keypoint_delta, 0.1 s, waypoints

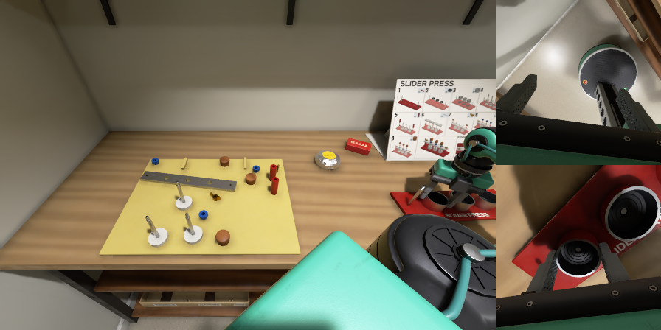R 567 486 394, 0 100 1, 86 1 -52, 56. L -461 200 -59, 0 100 0, 80 0 61, 110. Base. Head -37 42. Camera 528, 0 66 75, 100 0 0

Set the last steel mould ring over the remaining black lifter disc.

R500501501492500503509499492 L499500500501500500501501500 B500500500 E501500
